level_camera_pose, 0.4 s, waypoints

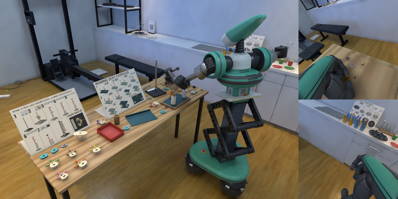R 856 771 2088, -29 94 19, 54 -1 84, 34, tips 16 13 110, 15 80 110, 6 44 74, -10 40 66, -21 39 60. L 244 934 2008, 34 94 7, 22 0 -98, 5, tips 18 -31 107, 18 -59 108, 6 -43 74, -10 -41 66, -21 -39 60. Base. Camera 940, 0 49 87, 100 -1 0
R714693772471594519554499584034t500500500i500500500m500500500r500500500l500500500 L561733752534594507522500402005t500500500i500500500m500500500r500500500l500500500 B500500500

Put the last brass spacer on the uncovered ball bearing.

R714693772471594519554499584035r500500499l500500499 L561733752534594507522500402000t500494497i501506496m500500496r500500496l501500497 B500500499
